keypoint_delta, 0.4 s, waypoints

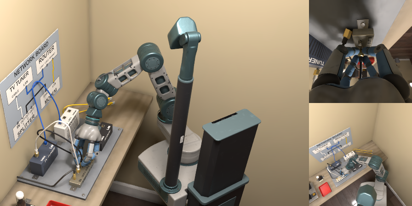R -212 1248 1208, -19 81 -55, 48 -41 -78, 18, tips 0 -17 158, 19 0 158, 0 19 158, -17 0 158. Base. Camera 1312, 4 61 79, 100 -7 0

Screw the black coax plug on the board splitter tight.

R517500490482493504457507526t500511495i487500494m500487494r514500493 B500500500
